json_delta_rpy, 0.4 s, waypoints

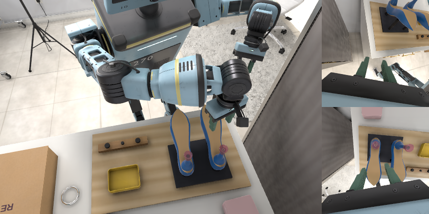R 554 25 257, 0 0 -100, 0 -100 0, 52. L 374 272 188, 30 -42 -86, -60 -78 17, 36. Base. Camera 818 -292 878, -54 23 -81, 46 89 -5

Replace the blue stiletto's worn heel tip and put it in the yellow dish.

{"right": {"position": {"x": 51.2, "y": -23.1, "z": -37.5}, "rotation": {"roll": 0.0, "pitch": -0.4, "yaw": -0.5}}, "left": {"position": {"x": 83.0, "y": -78.9, "z": 37.0}, "rotation": {"roll": -4.6, "pitch": -17.4, "yaw": -8.7}}, "base": {"forward": -0.1, "left": -0.1, "turn_left": 0.0}}
